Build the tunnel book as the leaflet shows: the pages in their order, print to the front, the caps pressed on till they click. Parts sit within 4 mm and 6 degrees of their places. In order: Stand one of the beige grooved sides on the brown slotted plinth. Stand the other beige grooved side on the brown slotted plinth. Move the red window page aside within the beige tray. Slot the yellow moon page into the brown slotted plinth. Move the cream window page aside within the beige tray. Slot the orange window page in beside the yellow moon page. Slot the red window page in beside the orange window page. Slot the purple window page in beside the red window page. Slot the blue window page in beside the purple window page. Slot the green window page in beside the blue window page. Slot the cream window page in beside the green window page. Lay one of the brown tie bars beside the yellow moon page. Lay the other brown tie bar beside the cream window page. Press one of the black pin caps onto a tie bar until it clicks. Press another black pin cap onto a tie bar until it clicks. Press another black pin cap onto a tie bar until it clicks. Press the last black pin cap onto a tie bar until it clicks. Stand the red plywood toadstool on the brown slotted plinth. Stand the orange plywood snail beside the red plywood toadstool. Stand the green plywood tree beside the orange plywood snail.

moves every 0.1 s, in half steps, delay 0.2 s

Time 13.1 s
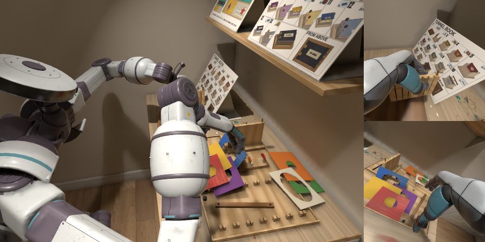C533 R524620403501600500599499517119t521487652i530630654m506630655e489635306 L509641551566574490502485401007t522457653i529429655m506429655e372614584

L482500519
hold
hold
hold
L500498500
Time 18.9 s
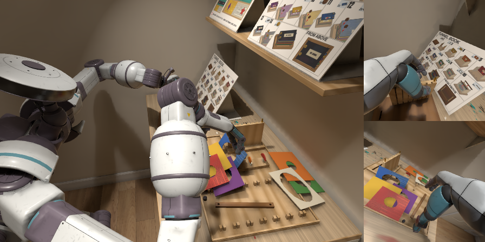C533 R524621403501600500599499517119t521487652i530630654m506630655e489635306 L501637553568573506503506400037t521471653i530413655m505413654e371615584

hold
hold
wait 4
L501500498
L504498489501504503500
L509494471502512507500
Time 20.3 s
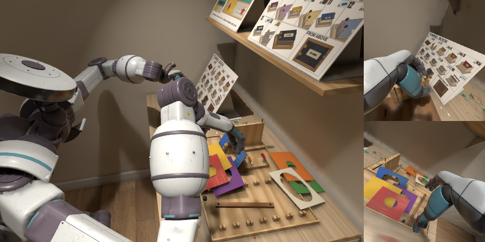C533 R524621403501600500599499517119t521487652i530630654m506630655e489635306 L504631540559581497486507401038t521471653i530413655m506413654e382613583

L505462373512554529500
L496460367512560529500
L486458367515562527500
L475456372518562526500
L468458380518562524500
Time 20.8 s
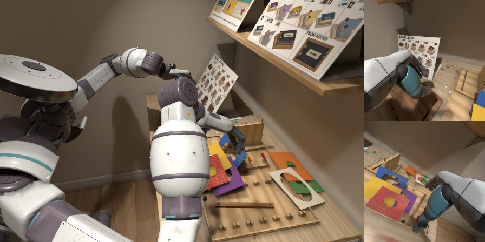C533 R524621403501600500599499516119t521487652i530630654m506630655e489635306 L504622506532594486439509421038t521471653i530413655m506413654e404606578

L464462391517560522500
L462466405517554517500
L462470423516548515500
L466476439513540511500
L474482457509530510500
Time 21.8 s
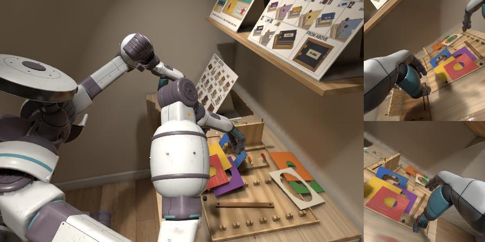C533 R524621403501600500599499517119t521487652i530630654m506630655e489635306 L489609468500600501401501485038t521471653i530413655m506413654e426594567

L502500501500502500500
L519506501501510498500
L542516502503522499500
L566526502505536498500
L580530504506546496500e502536505
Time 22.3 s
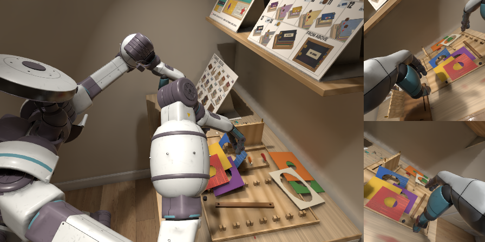C533 R524620402501600500599499517119t521487652i530630654m506630655e489635306 L492610468501600501400501490038t521471653i530413655m506413654e426597567

L588532505505552493500e500536504
L590532506506554491500
L591534504506552491500
L593536504506552491500
L595534505506554491500
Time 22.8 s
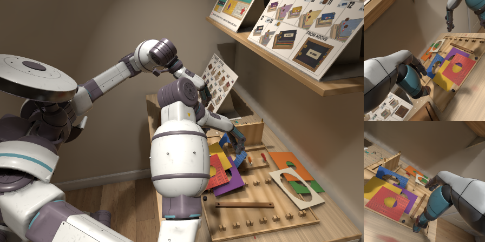C533 R524620403501600500599499517119t521487652i530630654m506630655e489635306 L514618470506600507406503535038t521471653i530413655m506413654e430607566

L593534504505554493500e534528479
L591534504505554493500e541522471
L593534504506552491500
L593534504507552492500
L590534506507552492500
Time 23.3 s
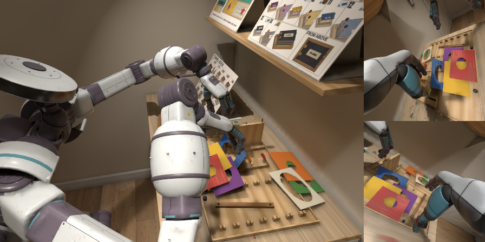C533 R524620403501600500599499516119t521487652i530630654m506630655e489635306 L540627471515599507435504576038t522471653i530413655m506413654e440615559

L587532504507550492500
L580530504507546494500e560510440
L563522503506536496500e548500448
L544514502504526495500
L521506502
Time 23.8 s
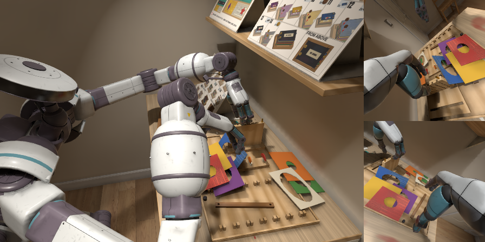C533 R524621403501600500599499516119t521487652i530630654m506630655e489635306 L564636472523597504476502597038t521471653i530413655m506413654e456619544

hold
L500498500503500499500
hold
L501500498500500500500
hold
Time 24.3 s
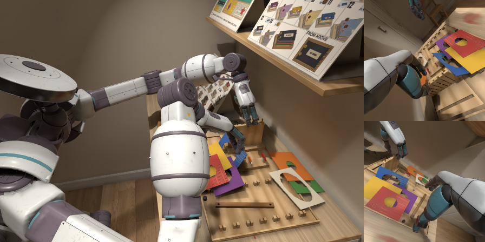C533 R524620403501600500599499517119t521487652i530630654m506630655e489635306 L568637473525597504485500599038t522471653i530413655m506413654e459619541

hold
hold
L497516503499500497500
L496532505500500496500
L496542505
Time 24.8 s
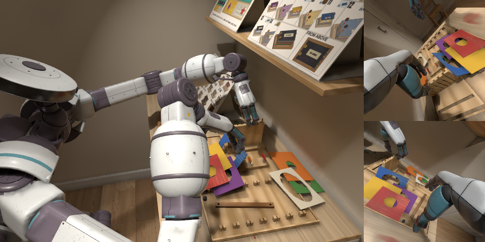C533 R524621402501600500599499517119t521487652i530630654m506630655e489635306 L568638473526597504485500599038t522471653i530413655m506413654e458620542

L499540502499500497500
L500538500
L500534500e493510506
L500518500e496500505
Le499500502
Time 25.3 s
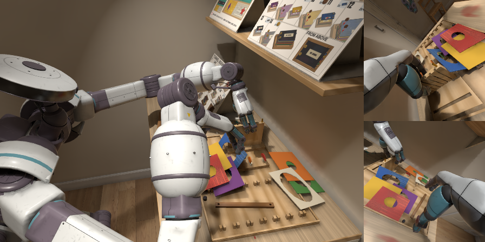C533 R524621403501600500599499517119t521487652i530630654m506630655e489635306 L567649473528596503484501599038t522471653i530413655m506413654e456626544

L498500499
Lt500499500i500502500m500501500
Lt500495500i500505500m500505500
Li500505500
Li500505500m500505500
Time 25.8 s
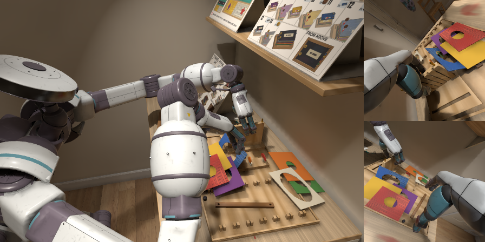C533 R524621403501600500599499517119t521487652i530630654m506630655e489635306 L567649473528596503485501599035t522470653i530415655m506414654e455626545

Lt500497500i500505500m500505500
Lt500497500i500505500m500505500
Lt500497500i500506500m500505500
Lt500497500i500506500m500505500
Lt500496500i500506500m500505500
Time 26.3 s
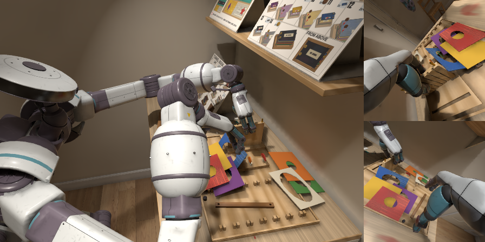C533 R524621403501600500599499517119t521487652i530630654m506630655e489635306 L567649473528596503485501599021t522464653i530423655m506422654e455626545

Li500506500m500505500
Lt499496500i500506500m500505500
Lt499496500i500502500m500505500
Lt500501500m500505500
Lt500494498i500506498m500501499
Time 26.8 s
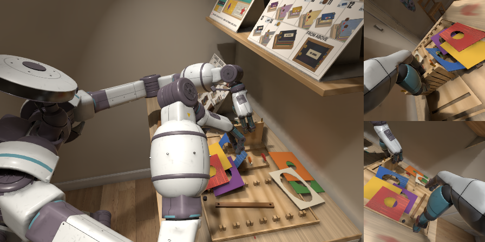C533 R524621403501600500599499517119t521487652i530630654m506630655e489635306 L567649473528596503485501599011t521461654i530430656m506429655e455626545

Lt501483495i500513495m501504497
Lt503473491i499518493m501506496
Lt503471490i499519492m501508496
Li499520492m500508496
hold
L500498500
L500486500
L500470500
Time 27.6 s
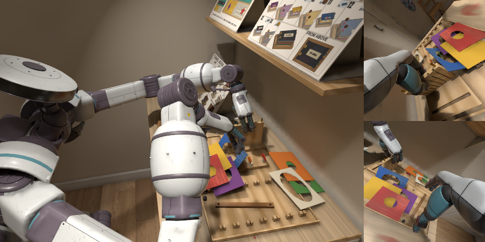C533 R524621403501600500599499517119t521487652i530630654m506630655e489635306 L567649473528596503484501599008t522459653i531431655m506431654e455626544

L499454504503502499500
L497448514505504493500
L487446544512510481500
L472450575517514472500e452478552
L445464584517508485500e440478560
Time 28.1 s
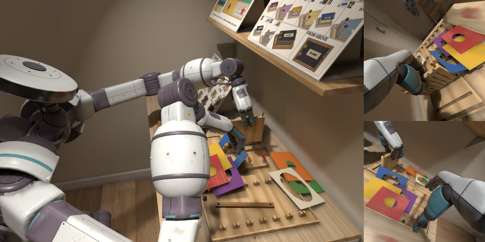C533 R524621402501600500599499517119t521487652i530630654m506630655e489635306 L567640475532595505487499599008t522460653i531432655m506431654e454622546

L420480578514498503500e436482559
L410494570514492514500e436484554
L407496567512490518500e435484550
L404496563510490517500e434484547
L399496559509492514500
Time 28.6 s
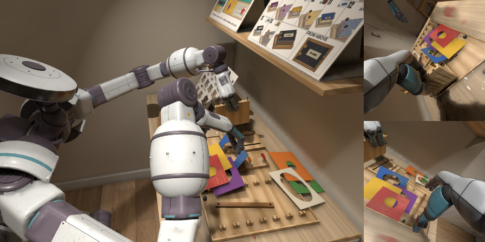C533 R524621403501600500599499517119t521487652i530630654m506630655e489635306 L549633497536591518488485598008t522460653i531432655m506431654e436617562

L390502545502498507500
L382506527494506500500
L377512505490514494500e382512553
L380516489490516494500e386508543
L391522476494514498500e408506530
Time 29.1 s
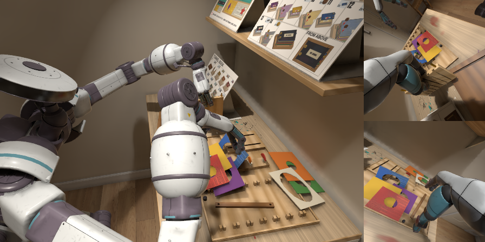C533 R524621403501600500599499517119t521487652i530630654m506630655e489635306 L519633509532592521488482598008t522460653i531432655m506431654e409618576

L409528470500512504500e440502517
L434524472503508508500e469498507
L454518480503504508500
L477510489
L493502497
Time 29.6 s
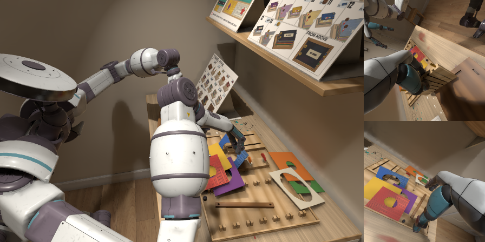C533 R524621403501600500599499517119t521487652i530630654m506630655e489635306 L495639503535592517498483598008t522460653i531432655m506430654e393618581

Lt504472489
L501500498499500502500
hold
L500498500
hold
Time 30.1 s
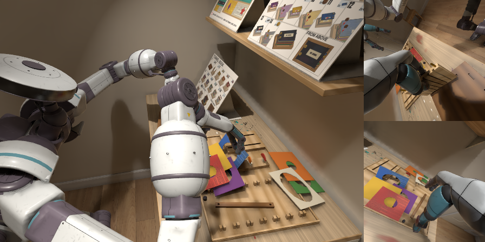C533 R524621403501600500599499517119t521487652i530630654m506630655e489635306 L493640502533593517499483598008t522459653i531432655m506430654e394618581

hold
hold
L500502500
L500506500
L499510502499498497500
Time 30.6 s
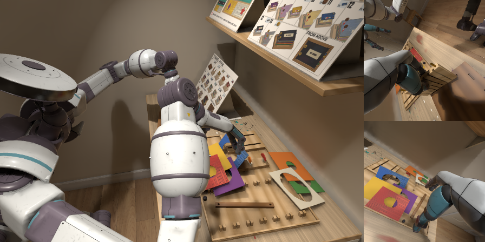C533 R524621403501600500599499517119t521487652i530630654m506630655e489635306 L493641502533593517499483599008t522459653i531432655m506430654e393618581

L499510502499496497500
L497510501
L498510499
L501508498498500499500
hold
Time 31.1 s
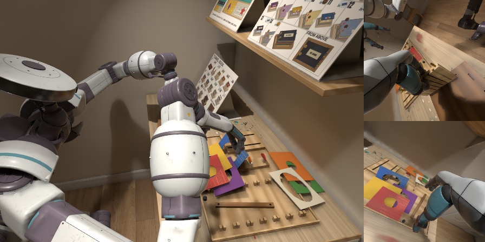C533 R524621403501600500599499517119t521487652i530630654m506630655e489635306 L493643502534593517497483599008t522459653i531432655m506430654e391619582

L499500497
L498502493
hold
L500502500496500500500
L499502508492500499500
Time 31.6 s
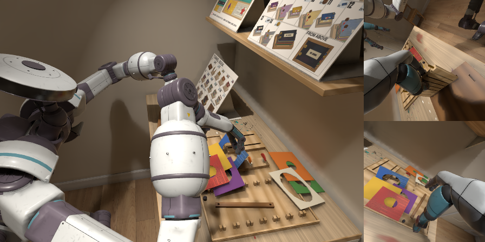C533 R524621403501600500599499517119t521487652i530630654m506630655e489635306 L493644501534593516497484599008t522459653i531432655m506430654e391620582

L499502513492500499500
L499502514489500500500
L501502513489500500500
L501502513489500500500
L501504513489500500500
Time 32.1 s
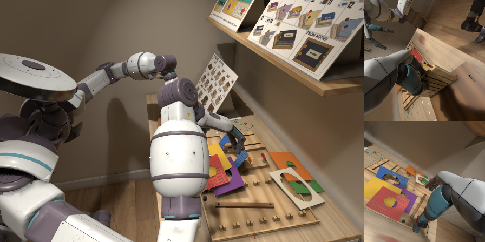C533 R524621403501600500599499517119t521487652i530630654m506630655e489635306 L492645503534594508497493600008t522459653i531432655m506430654e386620583

L499504513490500503500
L500504511491500505500
L503506508493500506500
L507508505497500507500
L510512502501500509500
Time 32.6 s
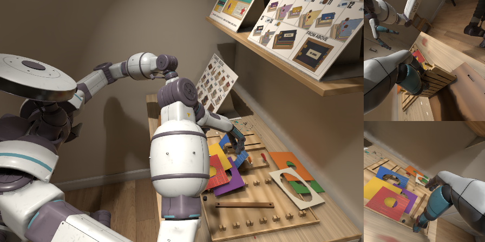C533 R524621403501600500599499517119t521487652i530630654m506630655e489635306 L493645506532595500497501600008t522459653i531432655m506430654e384621583

L511518500
L502502501500500500500
L501500503500500500500t502473490
hold
hold
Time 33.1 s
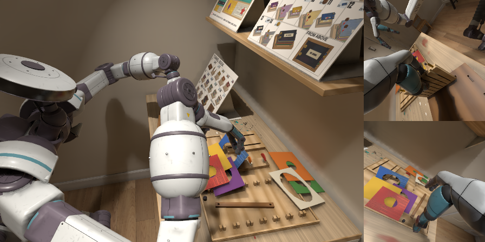C533 R524621403501600500599499517119t521487652i530630654m506630655e489635306 L493645506529596500497501600008t522459653i531431655m506430654e386621583

hold
hold
L504494500501500503500
L505484498504500501500
L503482488512500498500
L498484478520500493500
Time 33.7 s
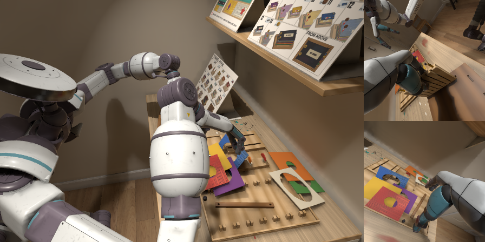C533 R524621403501600500599499517119t521487652i530630654m506630655e489635306 L494644506528596500497501600008t522459653i531432655m506430654e388621582

L494488476523500492500
L497490481519500495500
L499494491510500497500
L499498497503500499500
hold
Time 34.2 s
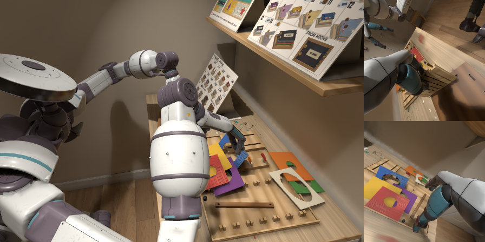C533 R524621402501600500599499516119t521487652i530630654m506630655e489635306 L493641502532593516497485599008t522459653i531431655m506430654e393620581

hold
hold
hold
hold
hold
L496502499499500497500
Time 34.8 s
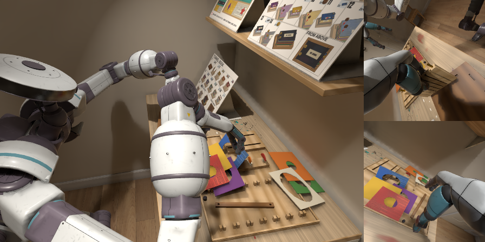C533 R524621403501600500599499517119t521487652i530630654m506630655e489635306 L493641502533593516497484599008t522459653i531432655m506430654e393620581

L494506500496500494500
L491508501494502493500
L489510500493502495500
L492510499495502496500
L496508499497500497500
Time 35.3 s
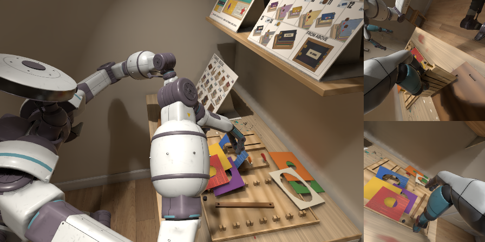C533 R524621403501600500599499517119t521487652i530630654m506630655e489635306 L492643502536592512497488599008t522459653i531432655m506430654e388620582

L498506499
L500504500
L499502497
L498502493t504473490m501510495
hold
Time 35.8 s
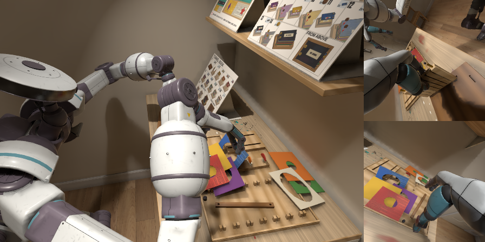C533 R524621403501600500599499517119t521487652i530630654m506630655e489635306 L491645502538592511497490599008t522459653i531432655m506430654e386620583

L500500500496502500500
L500500506492500499500
L499502513489500500500
L499502513489500500500
L499502513489500500500
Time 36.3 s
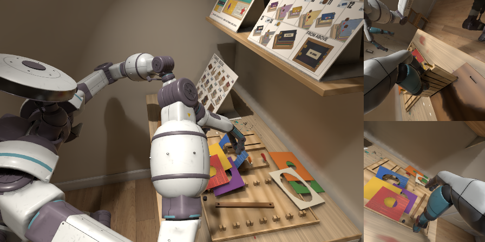C533 R524621403501600500599499517119t521487652i530630654m506630655e489635306 L491645502538592506497495600008t522459653i531432655m506430654e383621583

L499500513487500499500
L499500513487500499500
L499502513490500503500
L501504513491500505500
L505506509495500507500
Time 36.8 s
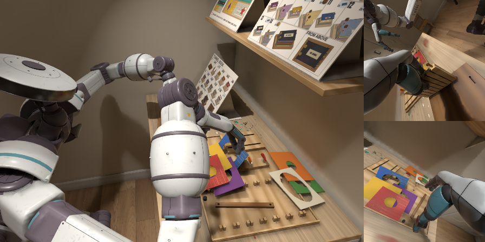C533 R524621403501600500599499517119t521487652i530630654m506630655e489635306 L491646505537593496498505600008t522459653i531432655m506430654e378621584

L507506503497500507500
L509506499499500508500
L504508500
L502510501
L500510500
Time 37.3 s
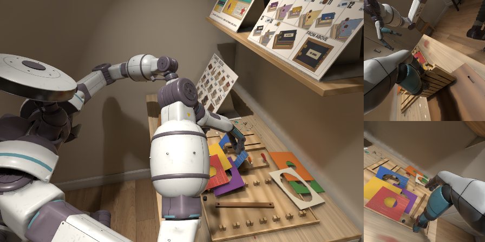C533 R524621403501600500599499517119t521487652i530630654m506630655e489635306 L492648506531595494497508600008t522459653i531432655m506430654e381622583

L500508500
hold
hold
Lt503479493i498515494m500508496
Lt501493498i499505498m500503499
Lt500501500i501500500m500499500
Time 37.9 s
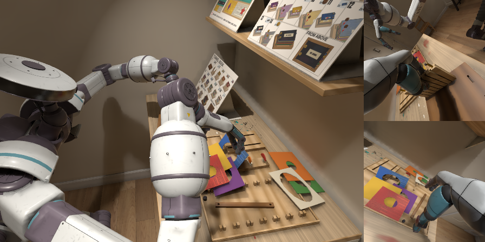C533 R524621403501600500599499517119t521487652i530630654m506630655e489635306 L492649506531595494497507600008t522459653i530431655m506430654e381622583

Li501499500
Lm500499500
Lt501500500i500499500m500499500
Lt500502500i500497500m500497500
Lt500506500i499491499m500492500
Lt500510500i499486499m500489500
Lt500507500i499490499m500492500
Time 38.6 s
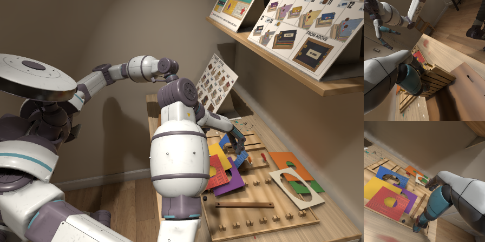C533 R524621403501600500599499517119t521487652i530630654m506630655e489635306 L493649506531595494497507600015t522463653i531428655m506426654e381622583

Lt500502500i499495500
Lt500498500
Lt500497500
hold
hold
Re497488490
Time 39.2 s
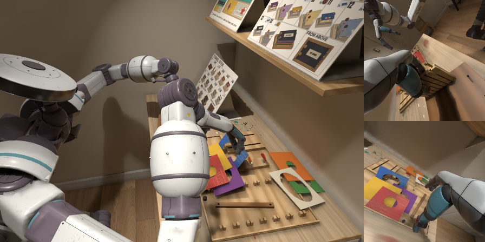C533 R524621403501600500599499517119t521487652i530630654m506630655e489635306 L493649506531595494497507600030t522468653i530416655m506417654e381622583

Re492464476
Re488446465
Re486444464
Re484446464
Re484444466
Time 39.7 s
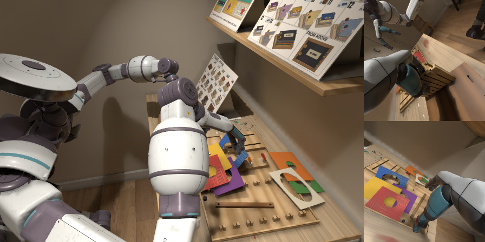C533 R524621403501600500599499516119t521487652i530630654m506630655e487625300 L492649506531595494497507600030t522467653i530416655m506417654e381622583

Re482444469 Le502494501
Re482444474
Re482446476 L500500500
Re481446477
Re480446479
